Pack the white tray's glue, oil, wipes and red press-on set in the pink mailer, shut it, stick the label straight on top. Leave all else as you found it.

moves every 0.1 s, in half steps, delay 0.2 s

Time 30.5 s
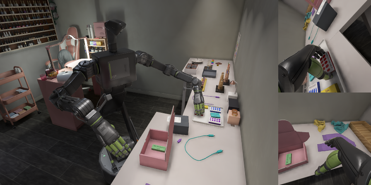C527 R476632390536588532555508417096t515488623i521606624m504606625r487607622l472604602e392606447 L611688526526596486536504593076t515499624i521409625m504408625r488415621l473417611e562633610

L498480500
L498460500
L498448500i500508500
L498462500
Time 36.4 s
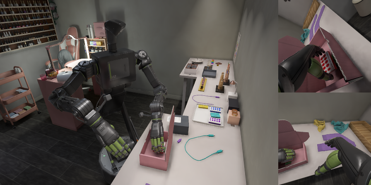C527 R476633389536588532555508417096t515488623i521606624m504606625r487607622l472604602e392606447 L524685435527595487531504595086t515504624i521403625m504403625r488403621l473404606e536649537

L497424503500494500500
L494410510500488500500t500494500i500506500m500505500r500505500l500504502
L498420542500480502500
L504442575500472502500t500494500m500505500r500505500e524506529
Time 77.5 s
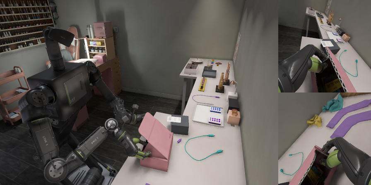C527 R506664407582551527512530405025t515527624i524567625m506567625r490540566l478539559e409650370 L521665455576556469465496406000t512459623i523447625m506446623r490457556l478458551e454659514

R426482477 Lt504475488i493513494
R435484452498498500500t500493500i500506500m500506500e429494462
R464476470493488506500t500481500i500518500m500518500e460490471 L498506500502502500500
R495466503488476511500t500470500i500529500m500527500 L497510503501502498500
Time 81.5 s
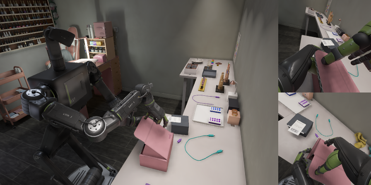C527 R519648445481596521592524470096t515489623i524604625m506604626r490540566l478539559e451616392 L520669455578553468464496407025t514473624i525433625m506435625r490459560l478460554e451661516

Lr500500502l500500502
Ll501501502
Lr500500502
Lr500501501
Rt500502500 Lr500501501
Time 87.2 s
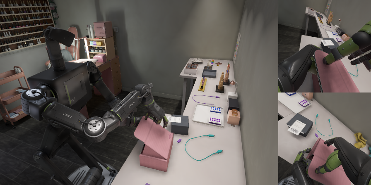C527 R519649444481596521592524470096t516493624i524604625m506604626r490540566l478539559e450616391 L520668455578553467463496407025t515474624i524433625m507434625r490460566l479461559e451661516

L455516542484526492500
L480542528484526492500
R496504501 L506562507484524494500
R488522503500502500500 L514546497491514496500e479502524
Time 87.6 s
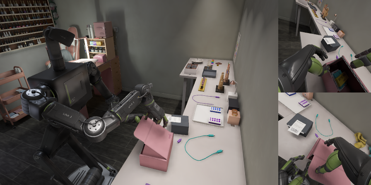C527 R519648445481596520592524470096t515493624i524604625m506604626r490540566l478539559e450616391 L509670462572544446445487417025t515474624i524433625m507434625r490460566l479461559e442664534

R477542506500504500500 L509516496e481508499
R471552507500504498500 L501502498e490504494
R473550507498502492500 L500496506e495500503
R477542508496500483500 L504492542e477498531
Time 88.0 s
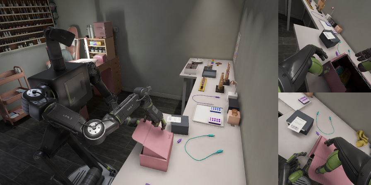C527 R516655446481596521592524469096t515493624i524604625m506604626r490540566l478539559e449619391 L512678461568539437438484423025t515474624i524433625m507434625r490460566l479461559e438664542

R481532505494500475500 L511488578500502502500t500507500i500493500m500492500e466490560
R483526506492500475500 L511482567504514501500t500519500i500481500m500480500e487474571
R487524505493500479500 L509478535511526501500t500529501i500470501m500470501e517462570
R490524502496500483500t501500500 L511478518513532503500t501530500i500470500m500471501
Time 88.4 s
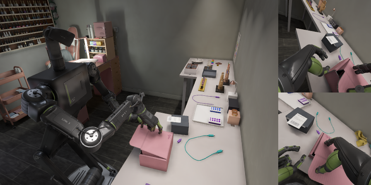C527 R512664447495599516594510467096t515493624i524604625m506604626r490540566l478539559e445626388 L514677472566540436437484424032t515477624i524430625m507430625r490460566l479461559e433663548

R492522500497500486500 L513476511511534503500m500480500
R494512500498500492500 L516476504511534503500
L516476500513532503500t500503499
L519478493513532503500
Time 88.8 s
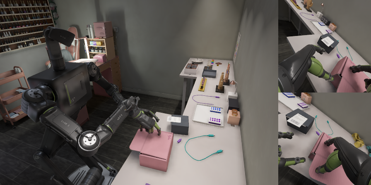C527 R511669448507599512594498467095t515494624i524604625m506605626r490540566l478539559e441631386 L516672476548547426420489441096t515509624i524397625m507397626r490460566l479461559e439654563

L521480486512534505500
L524482482512534505500
L526482479513532503500e555450505
L527484477513532503500
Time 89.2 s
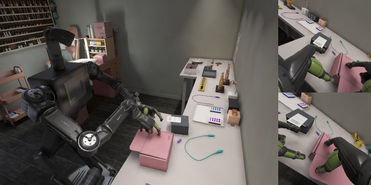C527 R511669448507599512594497467095t516494624i524604625m506605626r490540566l478539559e441631386 L520668473527556421408491462096t515510623i524396625m507396626r490460566l479461559e448643569

Rt501500500 L529488474513532503500
L530490472513534503500
L530492472514534505500
L530494472514532505500
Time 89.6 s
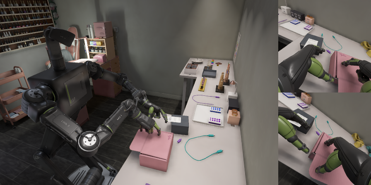C527 R511669448507599512594497467095t516494624i524604625m506605626r490540566l478539559e441631386 L526667468506564423401492485096t515511623i524396625m507396626r490460566l479461559e460633569

L530496472513532503500
L531496474513534503500
R498496499m500499499 L530498472513534503500
R496482499501500506500 L526500471513532503500
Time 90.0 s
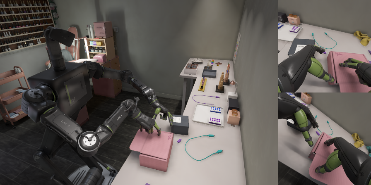C527 R511669448507599512594497467095t516494624i524604625m506605626r490540566l478539559e441631386 L533666462486571431401489509096t515511623i524396625m507396626r490460566l479461559e471624562

R491464498502500510500 L521502470513532503500e535486442
R485448500500500498500t500499499m500501500 L517504471513534503500e532490436
R478444503495500481500t500499500 L514506472511532503500
R465462509491500473500t499497500 L506508474511528501500
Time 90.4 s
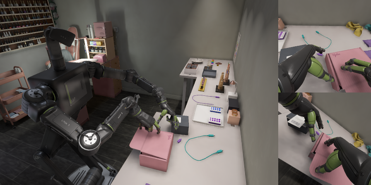C527 R510664448503599513594501467095t516494624i524604625m506604625r490540566l478539559e442629386 L538667457468576444407484532096t515511623i524396625m507396626r490460566l479461559e480619551

R456482513491498473500t499496500 L501504479508522500500
R469494508496498483500e495504495 L500502490504512501500
R488498503499500494500 L499500496502504500500
hold
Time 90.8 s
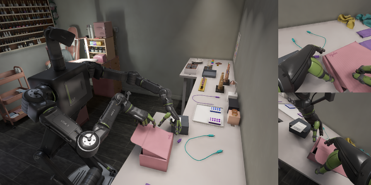C527 R504657450521597508593482469096t516491624i524604625m506605625r490540566l478539559e441629384 L540669452457579457415480548096t515511623i524396625m507396626r490460566l479461559e484619538

hold
R501514498503500512500 L486508493
R505530495507500521500 L476516487
R511532493508500525500 L477516491
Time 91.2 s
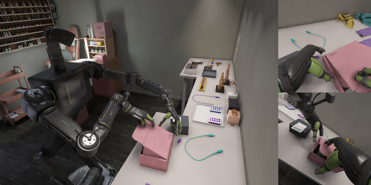C527 R504658450521597507593482468096t515490623i524604625m506605625r490540566l478539559e441629384 L540670452457579457415480549096t515511623i524396625m507396626r490460566l479461559e485619536

R515526492507500521500 L483510496
R513510495500500498500
R507496496492500475500m500499501
R503492497489502466500
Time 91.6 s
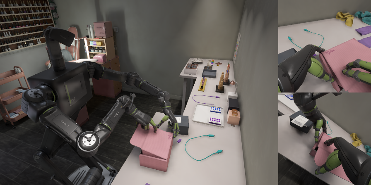C527 R506664449507599512595498468096t515489623i524604625m506605625r490540566l478539559e441630385 L536673450457579457415480549096t515511623i524396625m507396626r490460566l479461559e483621538

R501496498489500464500e492506494
R503498495488500462500t500505502
R507498494488500462500t500506502
R511498495488500462500t500509503 Li499504501m499503500
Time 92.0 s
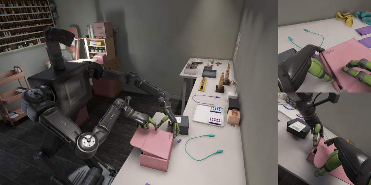C527 R508663448531595504591472469096t515485622i524604625m506604626r490540566l478539559e440631384 L536673450457579457415480549096t515511623i524394624m507394625r490460566l479461559e483621538

R516496492490502461500t500512504
R524494488488502460500t500515504e499506502 Li500508503m500507501
R530488486488502460500t501518505e502500501 Li501511504m501510501
R533482485488502460500t501522507e503500505 Li501515505m501513502
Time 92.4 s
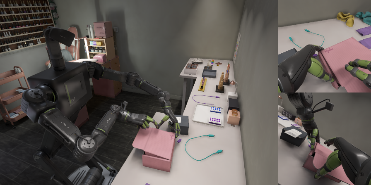C527 R510663448555584496580446473096t514479619i524604625m506604626r490540566l478539559e438635384 L537673451458580457414480548096t515510623i522388621m505388623r490460566l479461559e483621538

R535484483488502460500t502520506 Li501521508m502518503
R526490489490500469500t502514504 Li501519506m502516503
R515494494495500481500t502506501 Li501513504m501510502
R509496496t501501500
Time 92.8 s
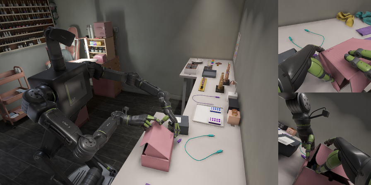C527 R517660445574566489563425479094t514495625i524604625m506604626r490540566l478539559e438635385 L536673450457580457415480548096t515510623i523397625m506397625r490460566l479461559e484621538

R500496498500500498500t501499499 Li500506501m500503500
R480496503504500509500t501497499 Li500505501m500502500
R459490510507500521500t500497499 Li500503501m500501500
R446474515509500527500e504490493 Li501500500m500496500
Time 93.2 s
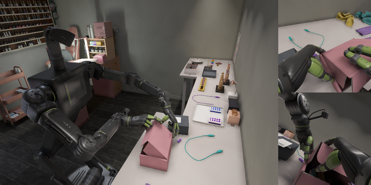C527 R518659445577562488560422480092t516497625i524604625m506604626r490540566l478539559e438635385 L536673451457579457415480548094t515511623i524402627m507402626r490460566l479461559e483621538

R448452515509500529500t499495499r500500501e511480495 Li500499499m500494499
R471430507510500531500t499495499e518470498 Li500497499m500494499
R494422500509500529500e523462501 Li500496499
R501448498506500517500e517472502 Li500495499
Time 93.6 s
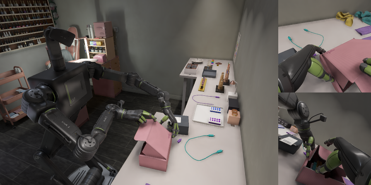C527 R507652448563577493574438475096t515493624i524604625m506604626r490540566l478539559e438634384 L536673450457579457415480549095t515511623i524402626m507398626r490460566l479461559e483621538

Li500496499
R498496499
Rr500500499
R498498499500500500500
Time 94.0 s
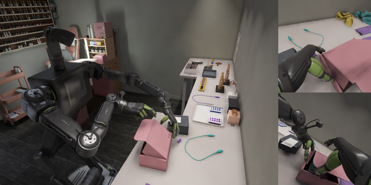C527 R507644448554584496580447472096t515490623i524604625m506604626r490540567l478539559e442628384 L536673450456579457415480549096t515511623i524396625m507396625r490460566l479461559e483621538

hold
R515494492501498506500 L494496500500498500500
R541488482504496516500 L488496503500496500500
R546494478504496516500 L486498503500496500500
R530514486503498503500
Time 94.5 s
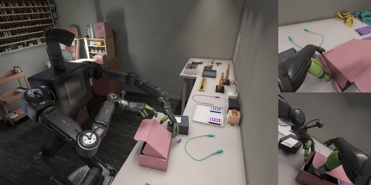C527 R510643447551586497582450473096t515490623i524604625m506604626r490540566l478539559e442628383 L535673450457579457415480548096t515510623i524396625m507396625r490460566l479461559e483621538

R516528492500500494500
R511530495498500490500 L496496499
R511528495498500490500e495508497
R513528495498500492500
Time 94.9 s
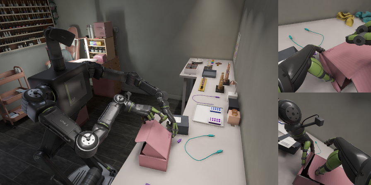C527 R517647445549587499584453473096t515488623i524604625m506604626r490540566l478539559e441627382 L534673451458579456414480547096t515510623i524396625m507396625r490460566l479461559e483621540

R515528492498500492500
R515524492498500492500t501504501 Li499501500
R515518492498500492500
R515510494498500492500t500506501
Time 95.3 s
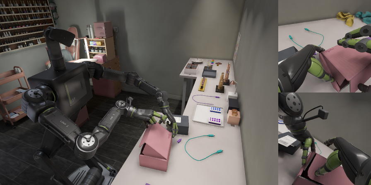C527 R520653444554584498581448474096t515486622i524604625m506604626r490540566l478539559e440630382 L534673451458579456414480547096t515510623i524395624m507395625r490460566l479461559e483621540

R511514495499500496500 Li500503501
R503524497500500502500t500506501 Lm500502501
R498532499501500506500t500505501
R494534500502500508500 Li500504501
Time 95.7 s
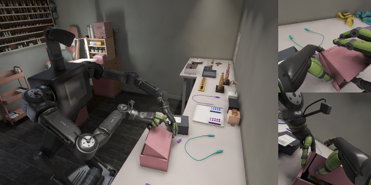C527 R523657443556583497580445475096t516490623i524604625m506604626r490540566l478539559e439631382 L534673451458579456414480547096t515510623i523394624m506394625r490460566l479461559e483621540

R484524502503500505500e496506501
R469508508t500504501 Li500505501m500503500
R453494501497502503500 L502492501
R440490484492506510500t500504501 L514484505i500506502
